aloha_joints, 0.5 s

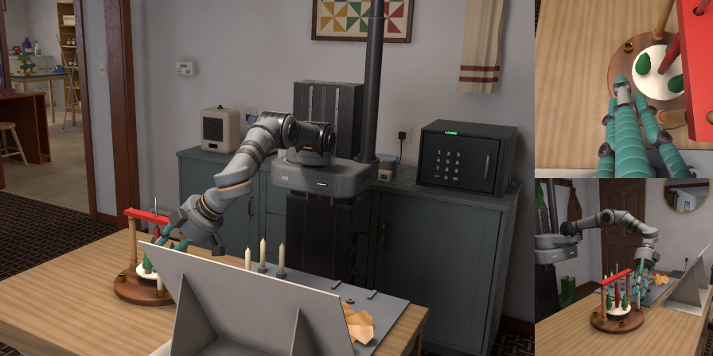R joints -34 30 68 51 -69 76 54, 727 -64 113, 13 -66 -74, -77 -54 34, 30. Torso joints 761. Base. Camera 1651 778 675, -83 -48 -27, -51 86 2
[-0.601, 0.516, 1.184, 0.898, -1.207, 1.330, 0.947, 0.24, 0.761, 0.000, 0.000, 0.000]

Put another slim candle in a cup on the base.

[-0.615, 0.502, 1.145, 0.908, -1.207, 1.376, 0.925, 0.25, 0.762, 0.000, 0.000, 0.000]
